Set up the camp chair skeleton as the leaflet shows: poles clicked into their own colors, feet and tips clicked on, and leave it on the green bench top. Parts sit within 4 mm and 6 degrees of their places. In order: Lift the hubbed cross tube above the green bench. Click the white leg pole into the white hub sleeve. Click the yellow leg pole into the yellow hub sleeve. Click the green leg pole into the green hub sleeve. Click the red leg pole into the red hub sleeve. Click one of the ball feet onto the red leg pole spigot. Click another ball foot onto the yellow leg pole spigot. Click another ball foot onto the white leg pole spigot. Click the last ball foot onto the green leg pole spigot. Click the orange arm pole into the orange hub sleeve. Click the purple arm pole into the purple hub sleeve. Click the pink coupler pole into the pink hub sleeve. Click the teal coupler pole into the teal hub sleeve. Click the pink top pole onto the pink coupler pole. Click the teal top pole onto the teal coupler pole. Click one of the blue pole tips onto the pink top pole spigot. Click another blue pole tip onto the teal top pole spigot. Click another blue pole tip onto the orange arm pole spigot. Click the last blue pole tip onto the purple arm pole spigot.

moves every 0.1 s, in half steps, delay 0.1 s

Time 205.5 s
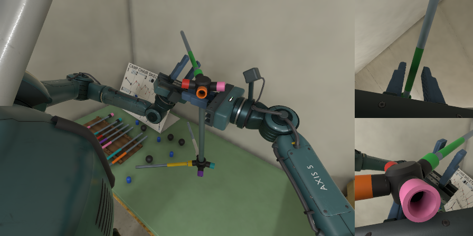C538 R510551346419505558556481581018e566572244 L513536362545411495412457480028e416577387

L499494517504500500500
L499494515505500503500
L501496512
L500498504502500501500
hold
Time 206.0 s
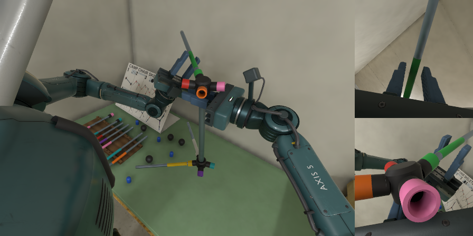C538 R510551346419505558556481581018e566572244 L512535366546412491412457479028e414574388

L500500500
L500500500500500500472
hold
hold
hold
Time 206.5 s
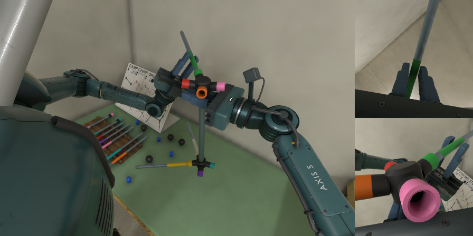C538 R510551346419505558556481581018e566572244 L512535366546412490412457478012e414574388

hold
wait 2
L500498500503498499500
L499496497504498500500
L497494496509496500500
L498494495511496501500
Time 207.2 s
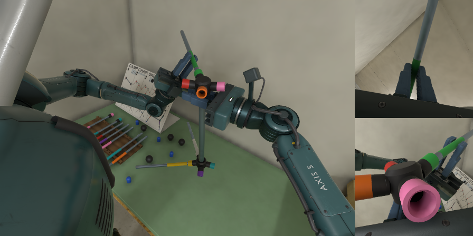C538 R510551346419505558556481581018e566572244 L512534366546412489413457476011e414574388

L499496493511496501500
L500498491
L501500489504500500500
L501502489e504494502
L502502492
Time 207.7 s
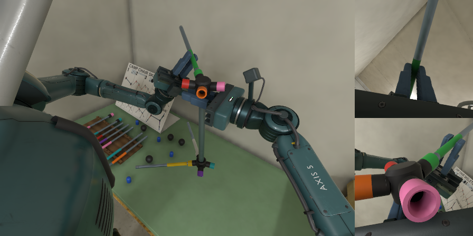C538 R510551346419505558556481581018e566572244 L512534364546413484413459472011e414572388

hold
L502500496
L501500498
hold
hold
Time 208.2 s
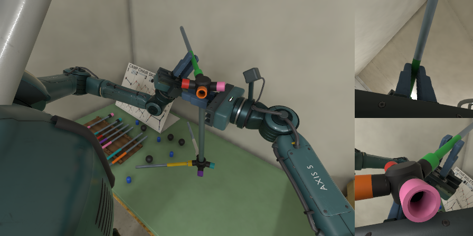C538 R510551346419505558556481581018e566572243 L513534363546413484413459472011e414572388

R500500500501500498510
R500500500501500498504
R497500501502500501500
R496498503
R491496505503500504500
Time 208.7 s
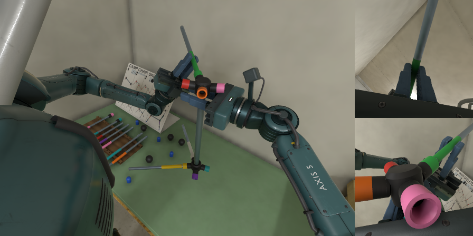C538 R509551346418504558556481580028e566572244 L513534363546413483413459472011e414572388

R488492507506498507500
R482490509506498510500
R483490512506498510500
R485490508506498507500
R488494506
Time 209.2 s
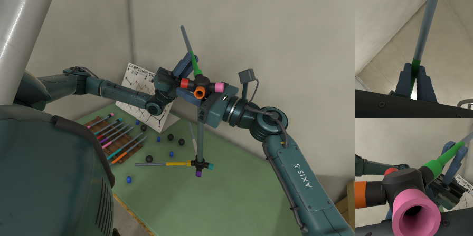C538 R506549348418495556556480580023e563576247 L512534363546413484413459472011e414572388

R494496504502500501500
hold
hold
R497498501500500500477
hold
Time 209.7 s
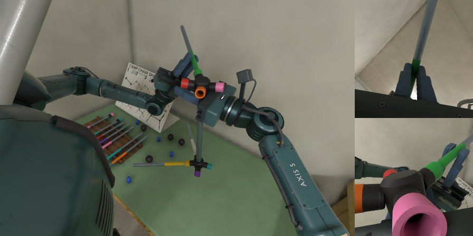C538 R505549348418493557557480580022e563577248 L512534363546413484413459472011e414572388

hold
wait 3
L500502496
L501502494504500502500
L503502488505500503500
L504504482507502503500
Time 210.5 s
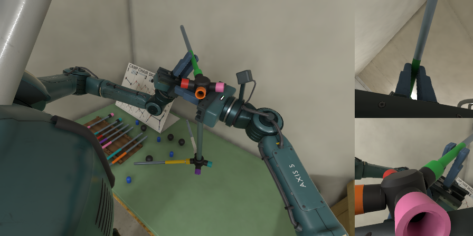C538 R505549348418493557557480580018e563577248 L512534362546413483413459471011e414572388

R498498504499498497500 L505508476507502503500
L505510471
L507512470505504503500
R497494507 L507510472
L504510478
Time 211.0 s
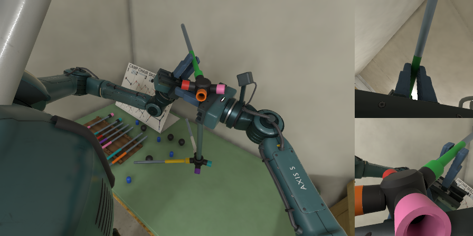C538 R505549348418493557557479580018e563578247 L513534360547413482413459471012e415573388

L502508481505502503500
hold
L503508484
hold
L503508488
L501506494
L500502500502502501500
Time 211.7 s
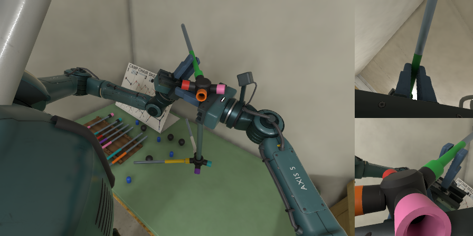C538 R505549348418493557557480580018e563578247 L513534360547414481414459470011e415573388

L498500504
L500500504502500501517
hold
hold
hold
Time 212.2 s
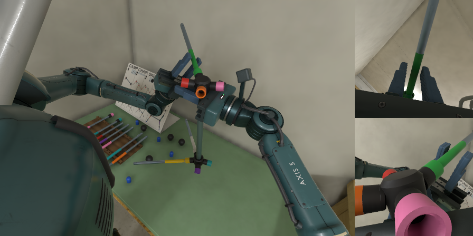C538 R505549349417494556556480580018e563577248 L513534360547414481414459471028e414573388

L496506500
L491516505
L480530508499500502500
L470548512502500505500
L458566518503500517500
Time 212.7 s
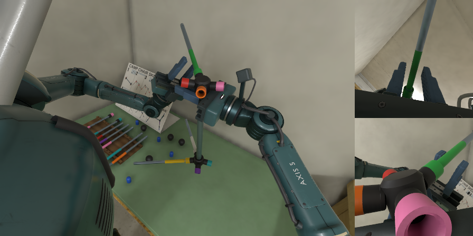C538 R505549349417494556556480580018e563577248 L509540362549415480414458470028e410574388

L446578525505498536500e403466494
L434586531509496551500
L425590533511496561500
R507502499498500504500 L421594536512496568500
R523504498497502512500 L421596536512496568500
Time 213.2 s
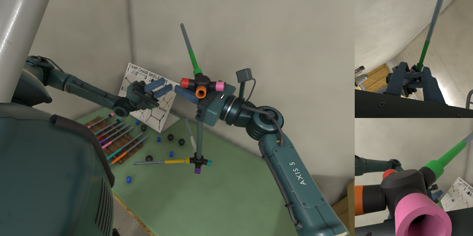C538 R505549349417493556556482581018e563577248 L492563370582448477443426464028e378559382

R548508496492502521500 L420596537512496568500
R572514497486502533500 L418598538510496567500
R588516497481504540500 L412600540512496568500
R589516498480504542500 L408604540513496570500
R576514498484504534500 L405606541512496572500
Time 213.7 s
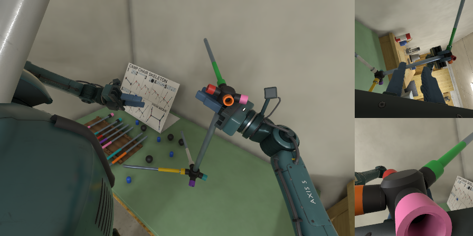C538 R522552348423479560560506580018e561583243 L472587379597502477492412454028e361546369

R557510501489502528500 L403602540512496572500
R537506502494502517500 L403600540511496570500e492458480
R514502502497502507500 L404596539512496568500
L401596540511496570500
L400594539511496570500
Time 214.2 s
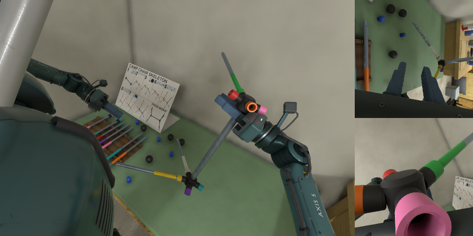C538 R533554348428470563559523577018e560587241 L443617391572568486551434445028e357532363

L399592541512496568500
L397590540512496568500
L397588540512496568500e541496539
L401584537510496567500
L414570532508496557500
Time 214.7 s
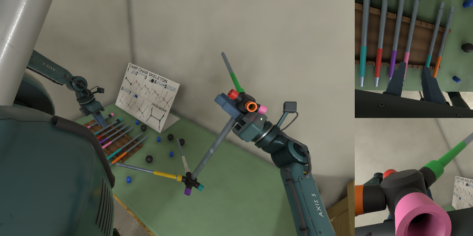C538 R533554348428471563559523577018e560587241 L416640401520598496579481442028e367529372

L434550522507496541500
L461528512506498525500
hold
hold
hold
